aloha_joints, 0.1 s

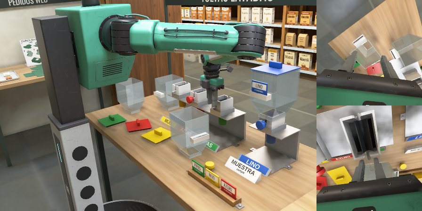R joints 85 51 -108 119 75 -72 -107, 473 -227 206, 0 0 -100, -4 -100 0, 23. L joints 71 89 -70 121 90 -91 -101, 428 473 361, 0 0 -100, 73 -68 1, 60. Torso joints 744. Base. Camera -396 -1209 710, 48 80 -36, 84 -53 -8
[1.240, 1.549, -1.216, 2.103, 1.575, -1.587, -1.771, 0.54, 1.480, 0.897, -1.893, 2.075, 1.316, -1.259, -1.871, 0.21, 0.744, 0.000, 0.000, 0.000]

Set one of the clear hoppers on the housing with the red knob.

[1.240, 1.549, -1.216, 2.103, 1.575, -1.588, -1.771, 0.54, 1.483, 0.911, -1.870, 2.102, 1.325, -1.286, -1.703, 0.21, 0.744, 0.000, 0.000, 0.000]
